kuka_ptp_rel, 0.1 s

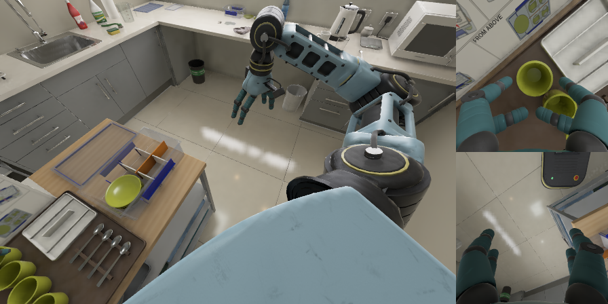R joints 62 75 -45 118 -88 109 130, 399 -330 231, 0 0 -100, 0 100 0, 112, tips 19 -66 131, 19 66 131, -19 66 131, -19 -66 131. L joints 53 89 -68 90 -89 64 -99, 444 526 75, 20 -3 -98, -16 -99 0, 71, tips 18 49 131, 19 -38 131, -19 -13 105, -19 13 106. Torso joints 710. Base. Camera 112 -39 578, 46 -31 -83, -55 -83 0

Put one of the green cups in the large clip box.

L: PTP_REL {A1 -0.39, A2 -0.14, A3 -0.20, A4 -0.18, A5 -0.02, A6 -0.59, A7 -0.07}
L: GRIP(70.3)
